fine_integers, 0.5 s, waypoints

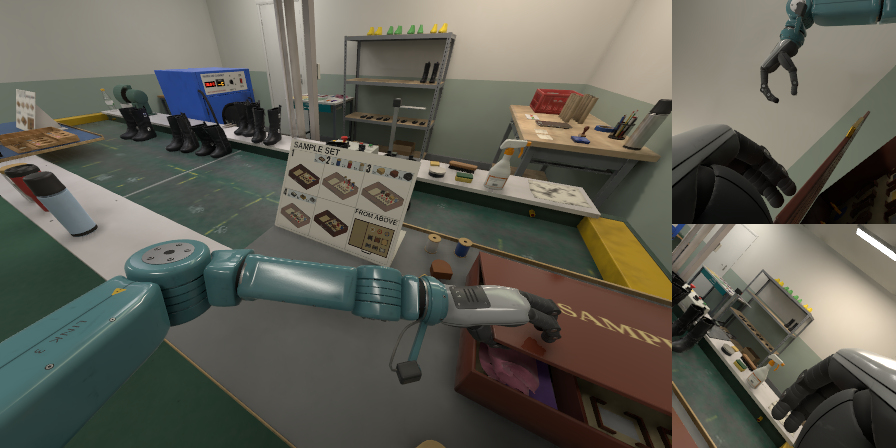R 233 -553 344, 44 -6 -90, 89 -13 44, 36, tips 15 21 124, 21 73 125, 4 72 125. L 320 -268 166, -6 -73 -68, 6 68 -73, 36, tips 15 -21 124, 21 -73 125, 4 -73 125. Base. Head 0 37. Camera 161 0 489, 80 0 -60, 0 -100 0
23338,-55282,34366,20913,18096,4213,3641,1542,2090,12443,2104,7250,12515,403,7212,12541,32015,-26832,16568,-1269,-28446,12442,3649,1548,-2112,12437,2093,-7263,12525,438,-7259,12514,0,0,0,15,6486

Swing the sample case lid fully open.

19986,-55742,34426,20883,17774,4400,3416,1534,2116,12441,2107,7157,12516,402,7157,12543,32032,-26840,16682,-1264,-28467,12407,3546,1529,-2238,12426,2154,-7366,12621,388,-7306,12540,-5,-12,-4,169,6437
